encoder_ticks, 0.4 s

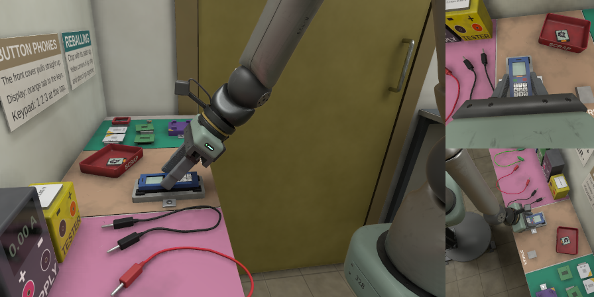R joints 15 16 -30 137 100 34 47, 434 -226 36, 66 0 -75, 0 -100 0, 45. Torso joints 458. Camera 416 246 302, -16 -90 -41, -99 16 3
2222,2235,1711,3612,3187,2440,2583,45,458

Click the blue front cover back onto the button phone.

2222,2258,1715,3611,3219,2448,2555,37,458
